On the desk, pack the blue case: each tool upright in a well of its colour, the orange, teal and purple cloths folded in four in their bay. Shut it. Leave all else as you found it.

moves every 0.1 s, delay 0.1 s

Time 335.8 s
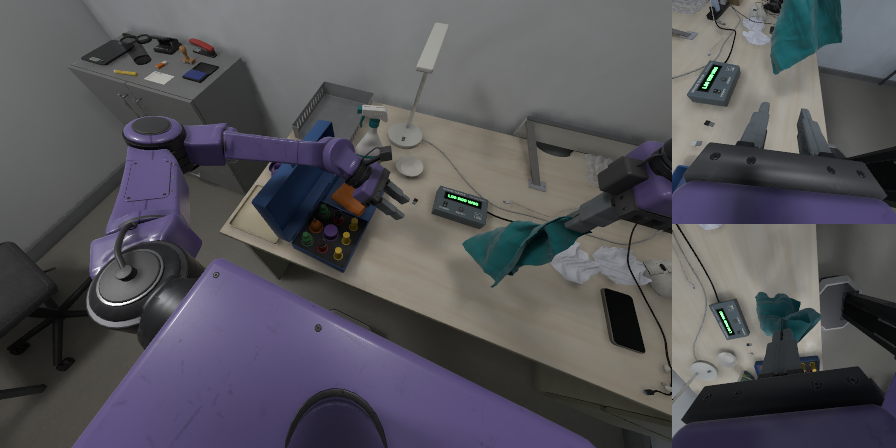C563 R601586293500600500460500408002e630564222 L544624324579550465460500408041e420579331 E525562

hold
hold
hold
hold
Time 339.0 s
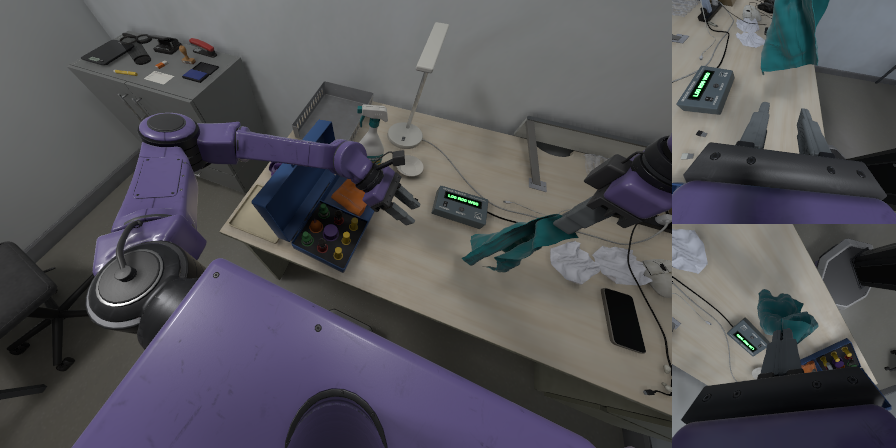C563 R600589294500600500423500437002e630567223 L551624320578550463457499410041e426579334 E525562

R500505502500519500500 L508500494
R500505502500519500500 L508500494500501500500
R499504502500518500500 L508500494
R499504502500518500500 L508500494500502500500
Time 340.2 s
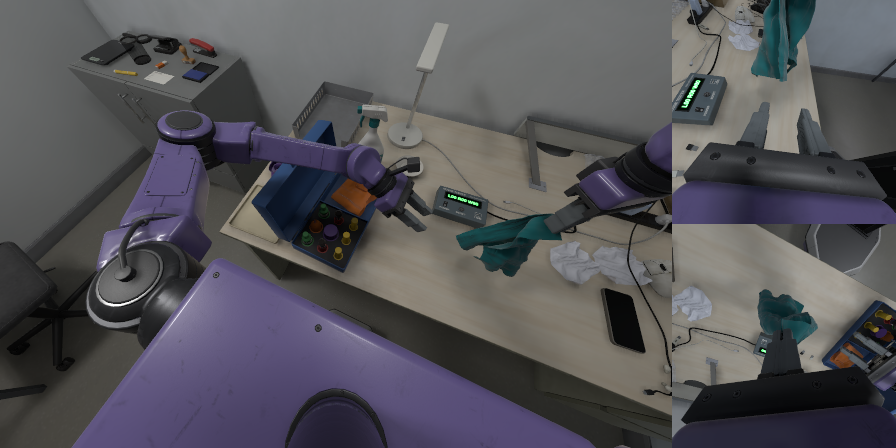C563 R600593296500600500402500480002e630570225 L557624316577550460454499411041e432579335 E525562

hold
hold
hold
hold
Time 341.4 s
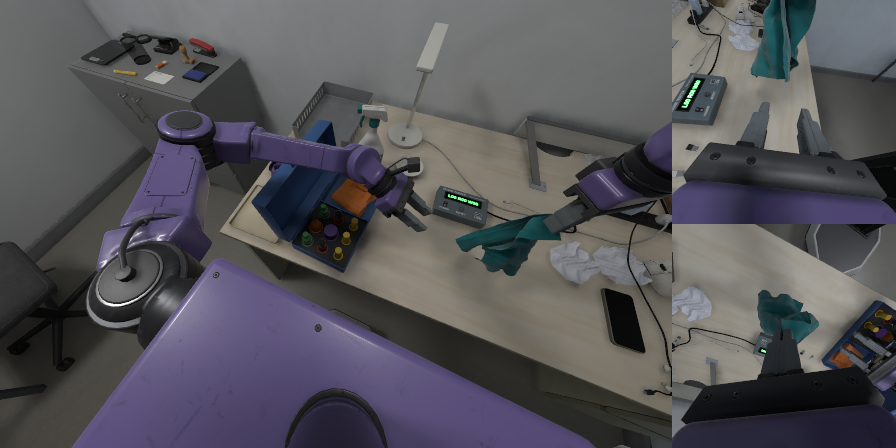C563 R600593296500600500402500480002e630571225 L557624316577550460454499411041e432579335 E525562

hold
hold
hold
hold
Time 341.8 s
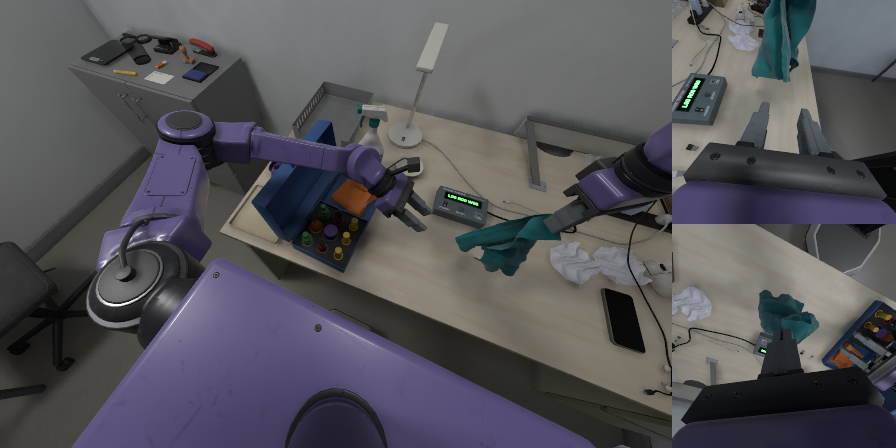C563 R600593296500600500402500480002e630571225 L557624316577550460454499411041e432579335 E525562

hold
hold
hold
hold
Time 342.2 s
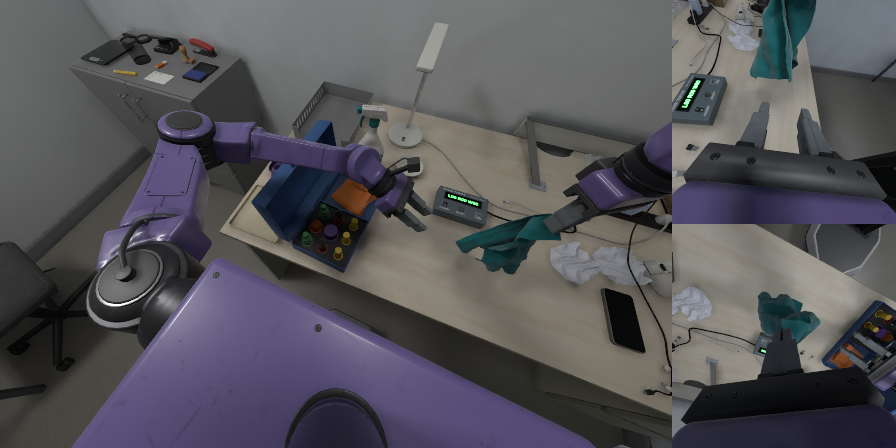C563 R600593296500600500402500480002e630571225 L557624316577550460454499411041e432579335 E525562

hold
hold
L501499499
L504499497500501499500
L512500493
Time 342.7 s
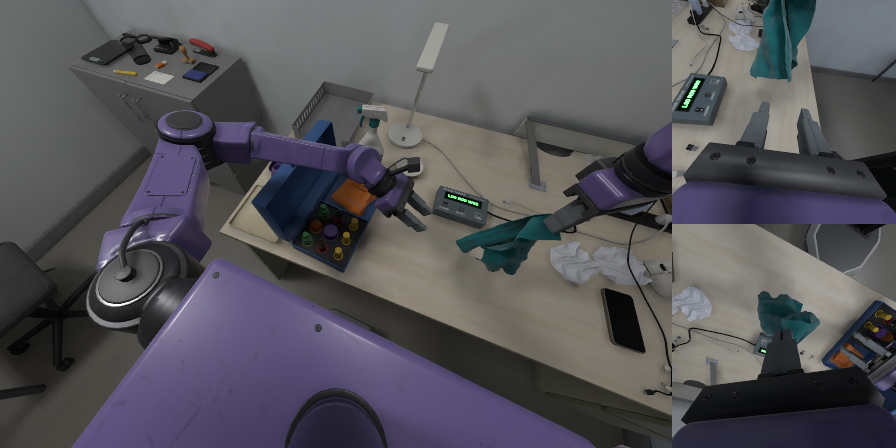C563 R600593296500600500402500480002e630571225 L557624315577550460454499411041e433579335 E525562

L520500488499502498500
L527500484499502498500
L531500481499502497500
L531500481
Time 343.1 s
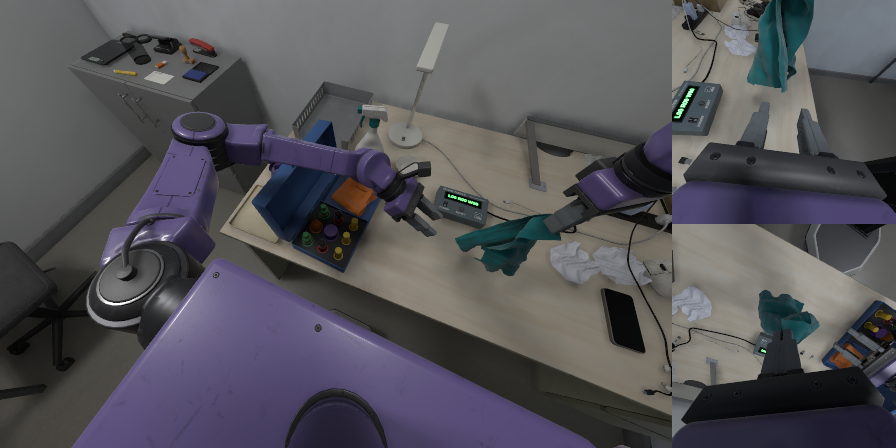C563 R600593296500600500402500480002e630571225 L563624312577548458452500412041e438580336 E525562

L529500482499501498500
L521500487499501498500
L513500492
L506500497
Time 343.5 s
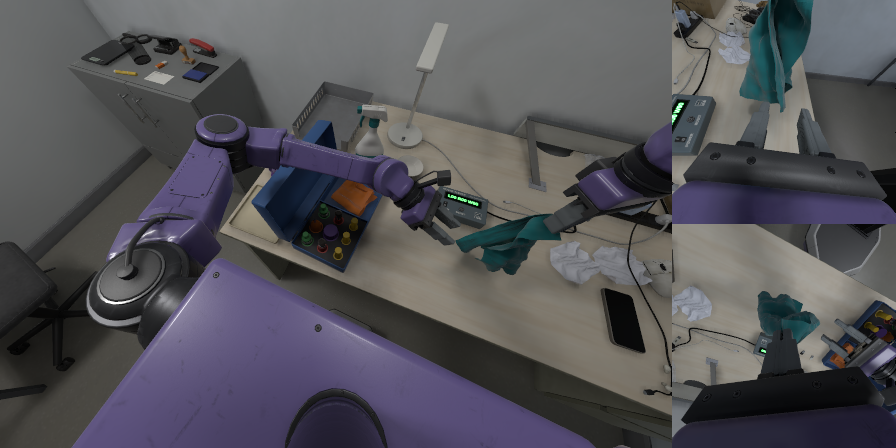C563 R600593296500600500402500480002e630571225 L572624306577546456451500413041e447582337 E525562

hold
hold
hold
L501501499
L504502497500500500494
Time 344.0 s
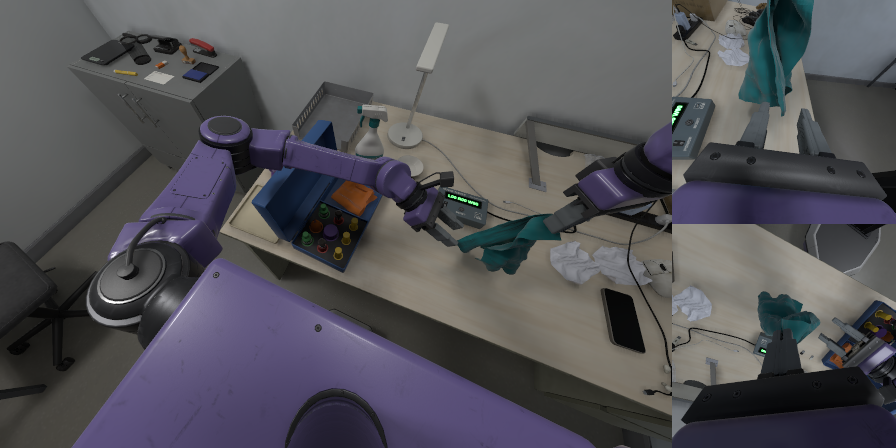C563 R600593296500600500402500480002e630571225 L573624306577545456451500413041e448583336 E525562

L509506494
L515510490500500500490e518501499
L519512488
L520513487
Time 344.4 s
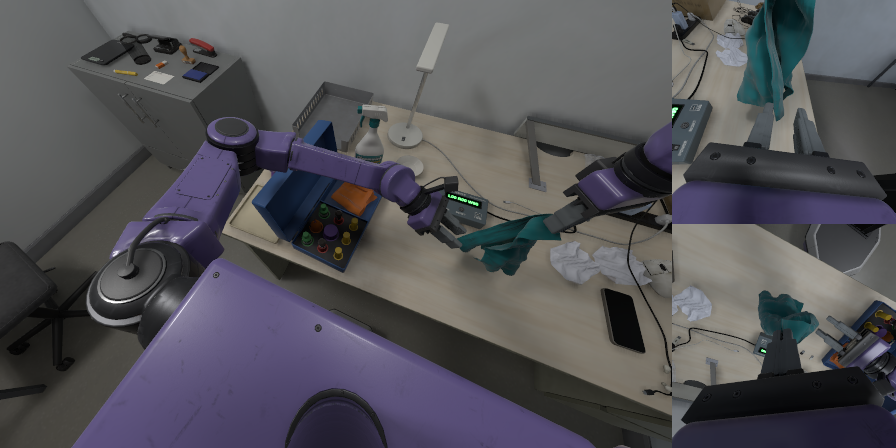C563 R600593296500600500402500480002e630571225 L576627304577545456450500413031e451583336 E525562

L516510490
L510507493
hold
hold
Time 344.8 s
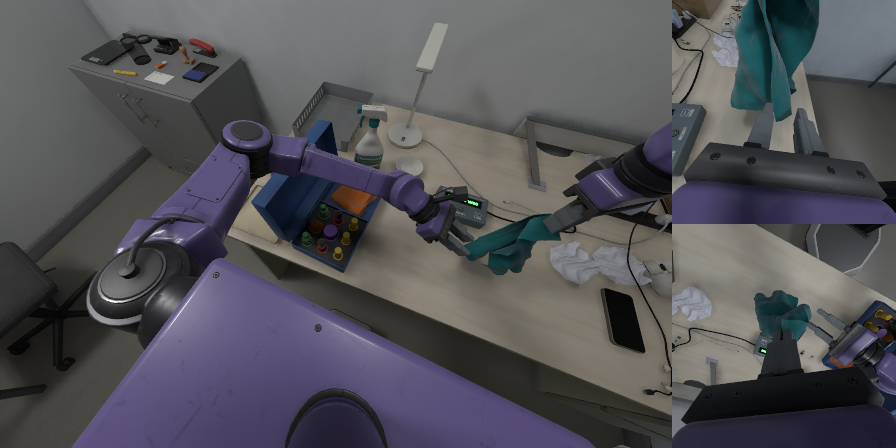C563 R600593296500600500402500480002e630571225 L581630301577545456450500413031e457585335 E525562

hold
hold
hold
hold
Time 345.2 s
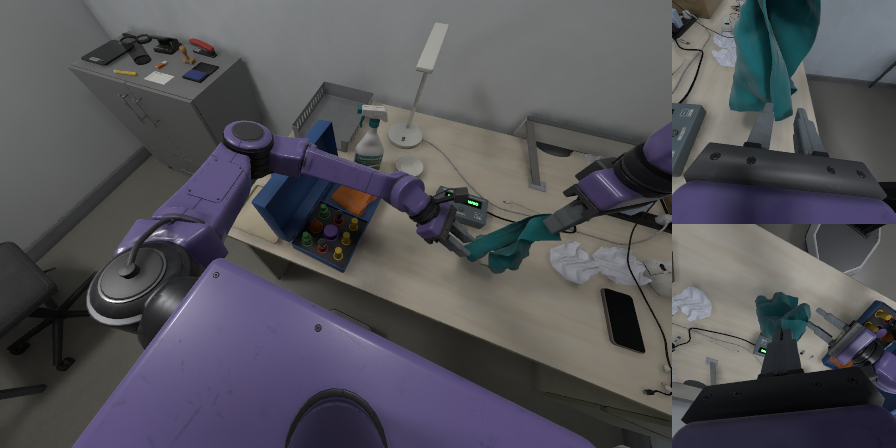C563 R600593296500600500402500480002e630571225 L581630300577545456451500413031e458585335 E525562

hold
L500500500500500500489
hold
hold
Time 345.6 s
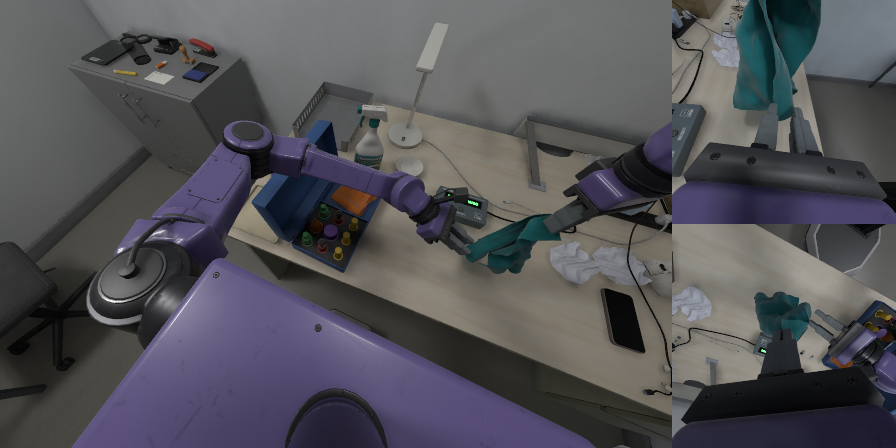C563 R600593296500600500402500480002e630571225 L581630300577545456451500413020e458585335 E525562

hold
L500500500500500500490
hold
L500500500500500500491
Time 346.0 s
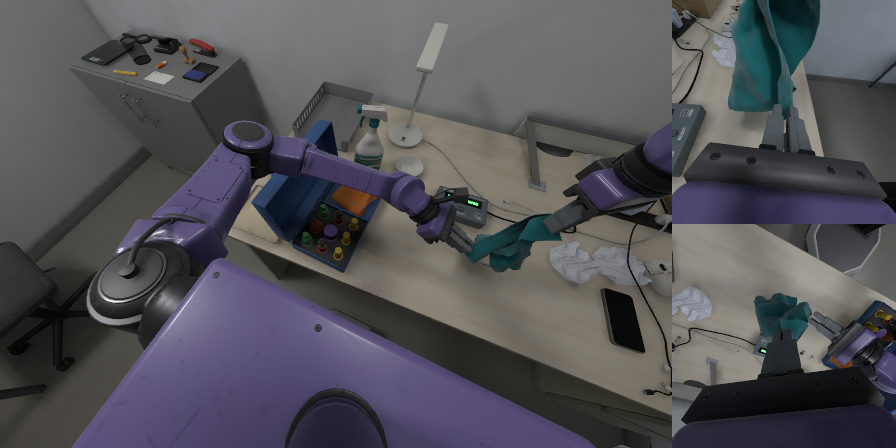C563 R600593296500600500402500480002e630571225 L581630300577545456451500413009e458585335 E525562

hold
hold
hold
hold
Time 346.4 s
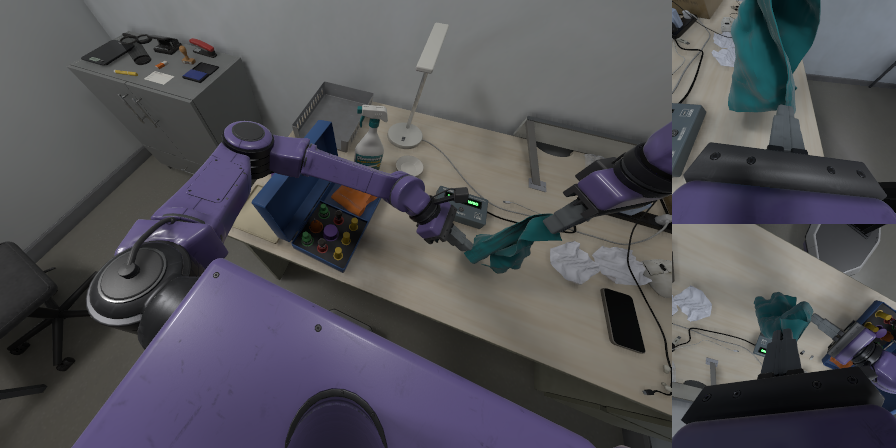C563 R600593296500600500402500480002e630571225 L581630300577545456451500413000e458585335 E525562

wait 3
L499499500
L497498501
L493495504
L489493506500500500521
L486492509
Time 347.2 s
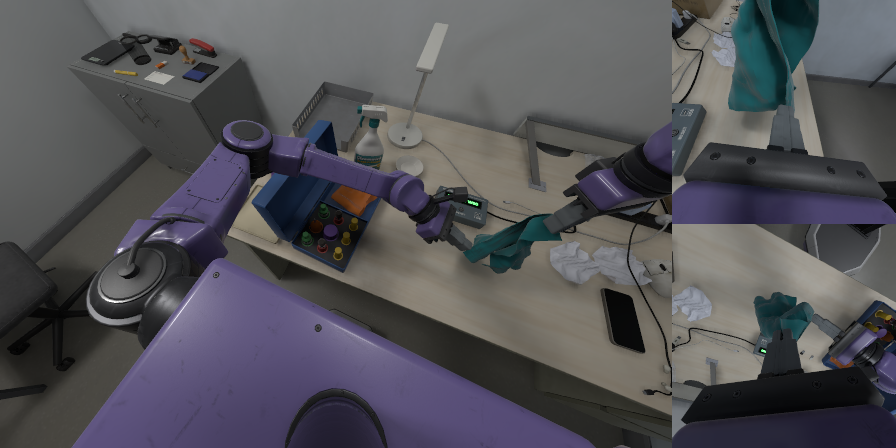C563 R600593296500600500402500480002e630571225 L581630301577545456451500413000e457584335 E525562

L485491510500500500535
L485491511
L486491510500500500505
L489493508
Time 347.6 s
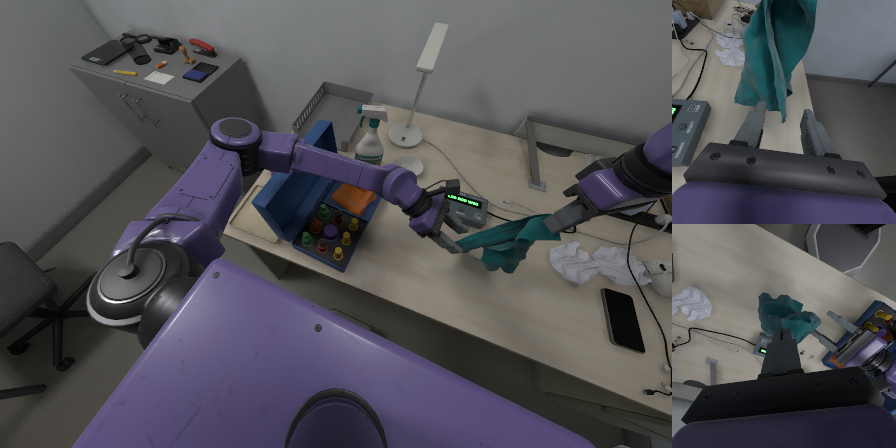C563 R600593296500600500402500480002e630571225 L576627304578545456451500413050e452583336 E525562

L493495505
hold
L499499501
hold
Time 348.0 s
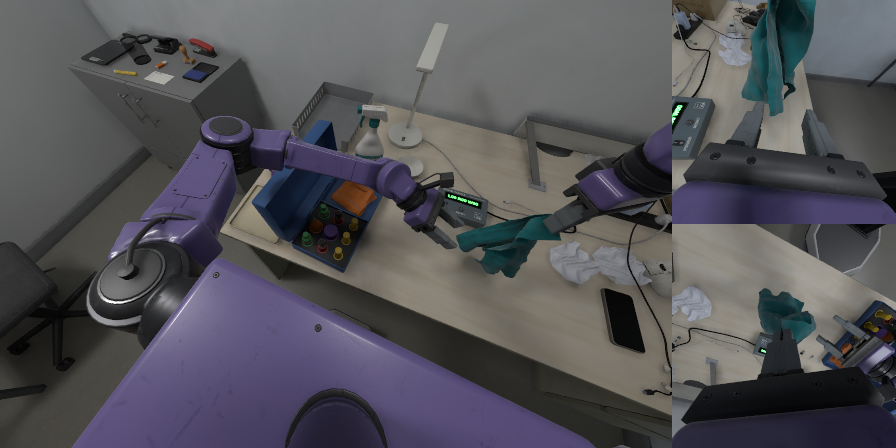C563 R600593296500600500402500480002e630571225 L573625306578545456451500413054e449583336 E525562

hold
hold
hold
hold
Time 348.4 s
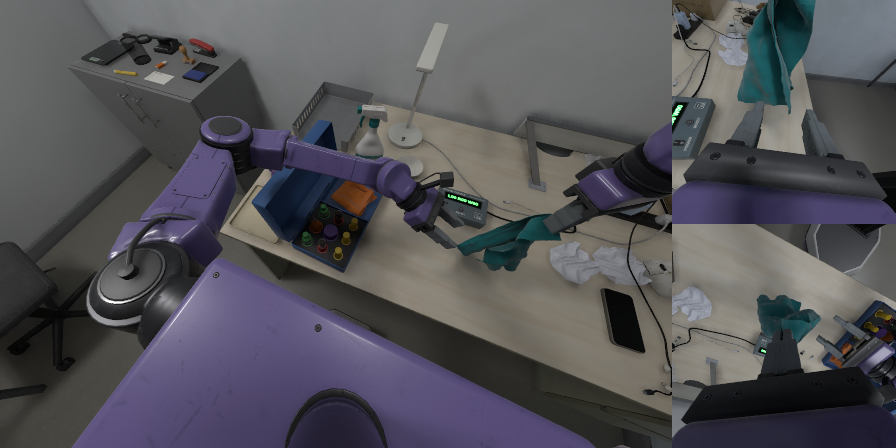C563 R600593296500600500402500480002e630571225 L573625306577545456451500413054e449583336 E525562

hold
hold
hold
hold
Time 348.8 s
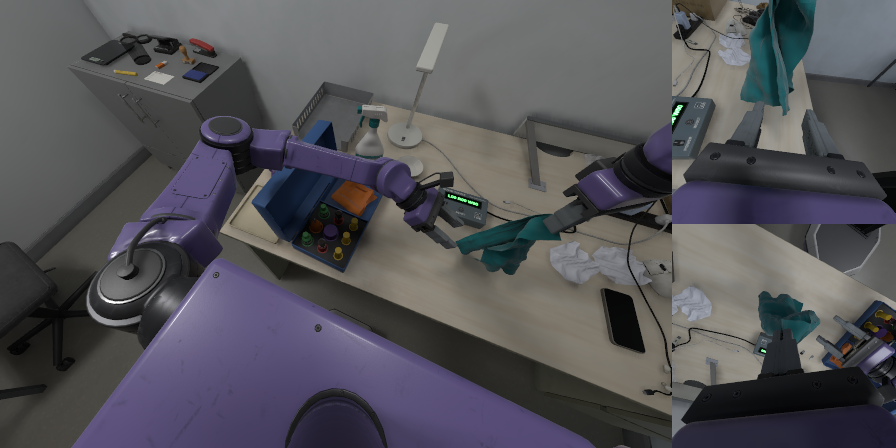C563 R600593296500600500402500480002e630571225 L573625306577545456451500413054e449583336 E525562

hold
hold
hold
hold
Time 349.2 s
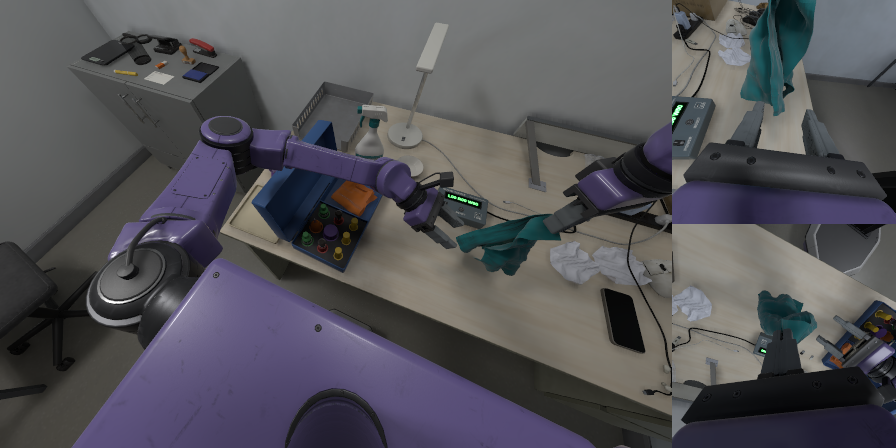C563 R600593296500600500402500480002e630571225 L573625306577545456451500413054e449583336 E525562

hold
hold
hold
hold
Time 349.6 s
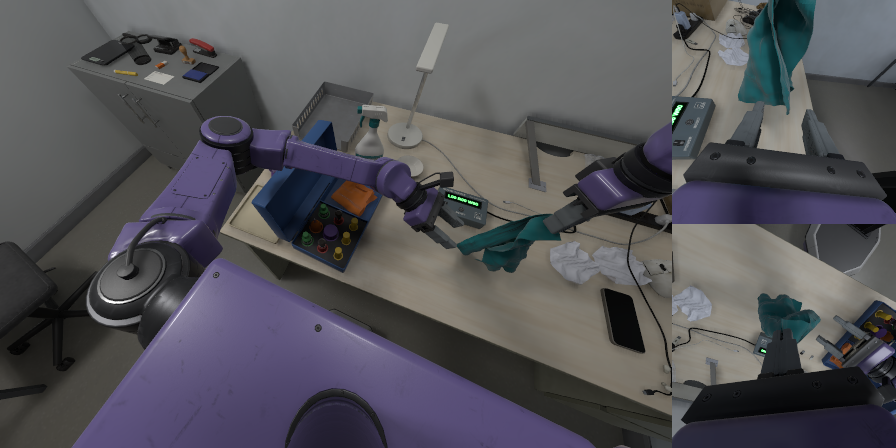C563 R600593296500600500402500480002e630571225 L573625306577545456451500413054e449583336 E525562

hold
hold
hold
hold
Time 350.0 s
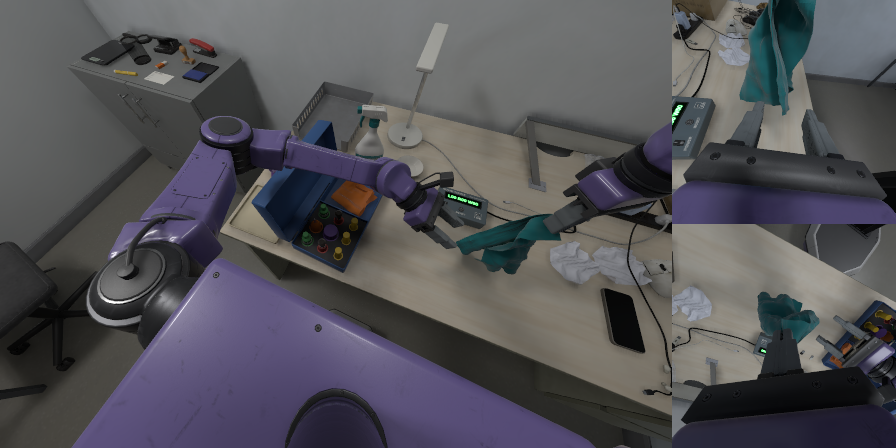C563 R600593296500600500402500480002e630571225 L573625306577545456451500413054e449583336 E525562

hold
hold
hold
hold
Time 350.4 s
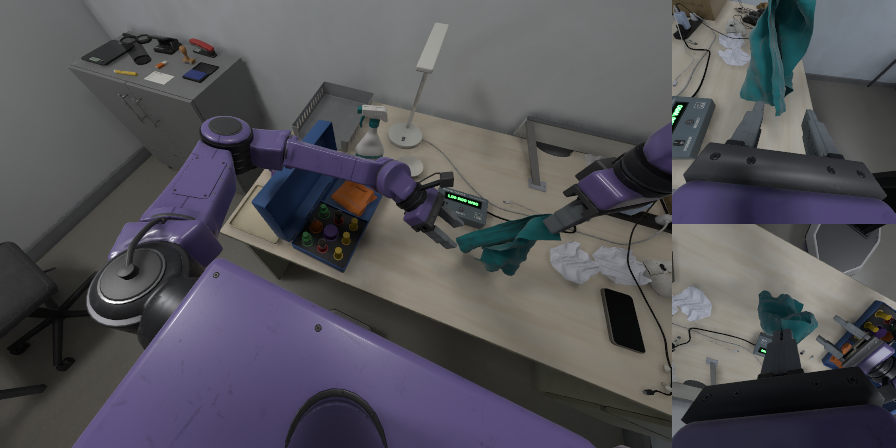C563 R600593296500600500402500480002e630571225 L573625306577545456451500413054e449583336 E525562

hold
hold
hold
hold
